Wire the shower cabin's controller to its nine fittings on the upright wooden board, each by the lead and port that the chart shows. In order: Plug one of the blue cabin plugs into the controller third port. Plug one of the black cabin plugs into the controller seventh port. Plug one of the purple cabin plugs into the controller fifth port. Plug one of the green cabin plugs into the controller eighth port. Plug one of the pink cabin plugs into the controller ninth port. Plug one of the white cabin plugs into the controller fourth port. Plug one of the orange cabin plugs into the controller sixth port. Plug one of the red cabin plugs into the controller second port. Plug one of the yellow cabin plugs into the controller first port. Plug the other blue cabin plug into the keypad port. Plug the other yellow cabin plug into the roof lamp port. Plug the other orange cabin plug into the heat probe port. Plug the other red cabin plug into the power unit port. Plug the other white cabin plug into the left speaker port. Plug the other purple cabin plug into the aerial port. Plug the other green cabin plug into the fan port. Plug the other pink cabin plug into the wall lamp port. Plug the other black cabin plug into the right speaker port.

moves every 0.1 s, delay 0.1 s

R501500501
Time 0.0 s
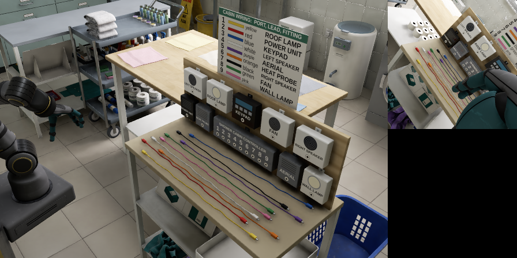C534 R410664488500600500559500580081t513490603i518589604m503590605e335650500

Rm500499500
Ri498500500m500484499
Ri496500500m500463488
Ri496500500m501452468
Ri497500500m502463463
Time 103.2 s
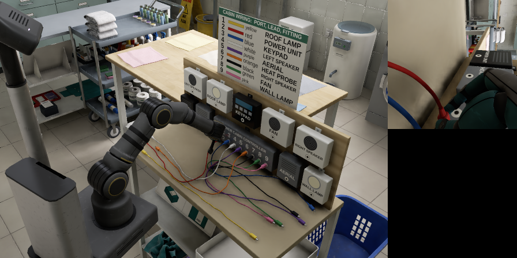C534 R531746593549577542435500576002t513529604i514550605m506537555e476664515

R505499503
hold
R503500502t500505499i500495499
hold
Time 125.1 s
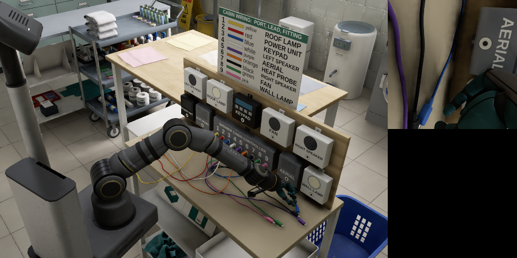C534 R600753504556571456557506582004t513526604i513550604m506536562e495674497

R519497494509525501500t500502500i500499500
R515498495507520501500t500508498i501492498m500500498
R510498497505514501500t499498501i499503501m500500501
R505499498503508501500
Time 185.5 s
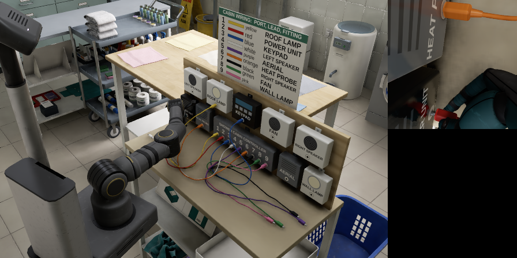C534 R492748644501526596512596474000t510532603i513549605m506538553e483705528

R510497505497502503500t509527486i507469483
R510497506498502503500
R509498506t508527486i507469482
R509499505500501501500
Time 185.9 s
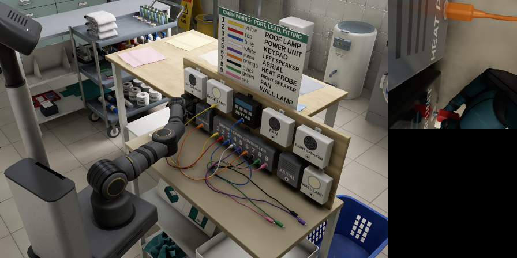C534 R492748644501530596508595470000t508533602i513550606m506538553e480705530

hold
hold
hold
R505499503503499496500
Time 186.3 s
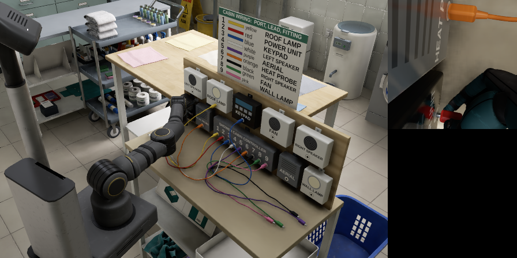C534 R493748645500530595506595470000t505534602i513550606m506538553e479705531

R504499501505498493500
R503499500508497490500
R502498500508497490500
R502498500507498493500
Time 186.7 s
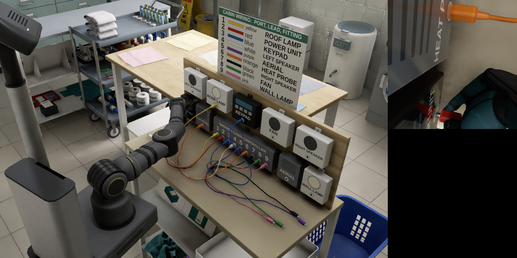C534 R493748644500525597513596475000t505534602i513550606m506538553e483705527

R503498501504499496500
R503498501
hold
Rt509525487
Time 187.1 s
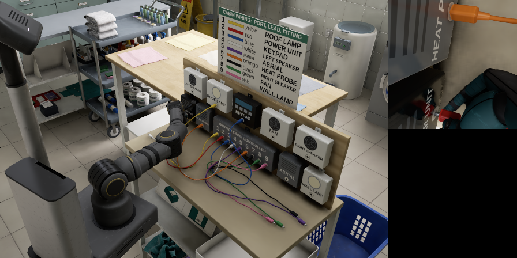C534 R493748644500522598517596479000t507534602i513551606m506538553e484704526

hold
hold
R501500500500500500500
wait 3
R501500500500500500500t507526487
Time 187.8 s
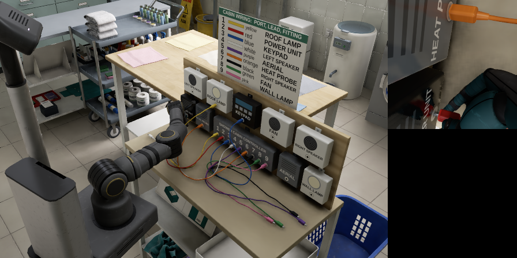C534 R492748644500522598517596479000t507533602i513550606m506538553e484704526

hold
hold
hold
hold
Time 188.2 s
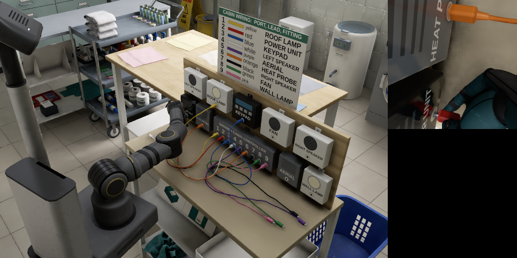C534 R492749644500522598517596478000t506533602i513550606m506538553e484704526

R500499500500500500500
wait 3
Rt504517493i504480491
Rt501503499i501496499
Rt500499500i500501500
Rt500498500i500501500
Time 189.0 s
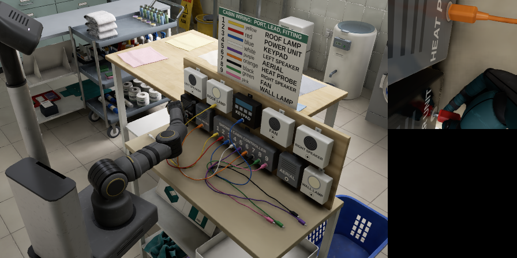C534 R492748644500522598517596478000t506532603i513551606m506538553e484704526

R501500500t500498500i500501500
Rt500498500i499502500
Rt503495500i500504499m500499502
Rt506494501i500503499m500498504
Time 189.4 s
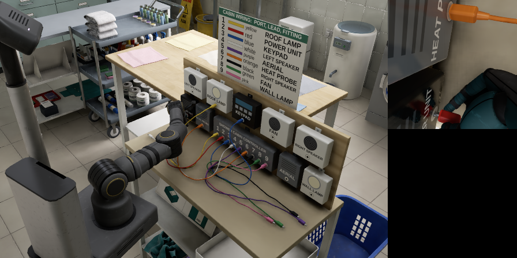C534 R492748644500522598517596478004t506529603i513554606m506538553e484704526

Ri500501499m500499506
Rt504497502m500500504
Rt502499501m500500502
Rm500500502
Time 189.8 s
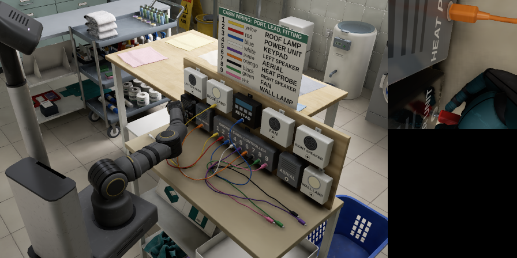C534 R492749644500522598517596478009t512524604i513555605m506536559e484704526

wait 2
R497499497501500498500m500500502
R495499494503500497500t500502500i500498500m500500503
Rt500504500i500496500
Rt500504500
